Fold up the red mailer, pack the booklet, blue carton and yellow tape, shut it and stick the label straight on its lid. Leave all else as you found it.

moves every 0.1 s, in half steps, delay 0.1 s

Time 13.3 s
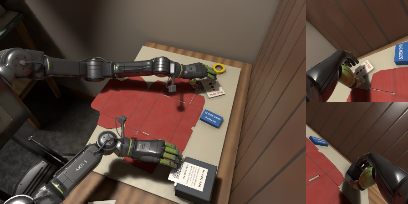C555 R506706338558581494581442494054t515514624i521579625m503587626r488580622l472582609e410673282 L548713421550586505414551493050t515486624i521421625m504421625r488420622l472418609e430698429

Rm503469495 L509514498
Rm503468495
Rm503467494
R502554500 L504508499
R502550500
R500542502m502467493r500499500
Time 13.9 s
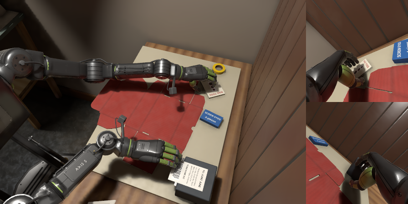C555 R506706338559581493581441493054t515514624i521579625m503587626r488580622l472582609e410674283 L549715420550586505414551493050t515486624i521421625m504421625r488420622l472418609e430699428

R498532501
R498526501
R497520503
R495518505m502468492
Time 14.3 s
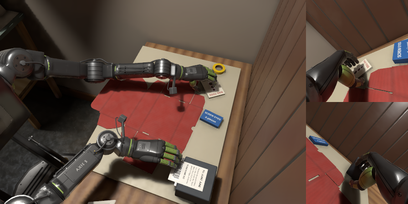C555 R507706337557582494582443493053t515514624i521579625m504585626r488580622l472582609e410673282 L549715421550586505414550492050t515486624i521421625m504421625r488420622l472418609e430698429

R493516504 L502506499500500500500
R493514502m501471491 L502504499
R496516501
hold
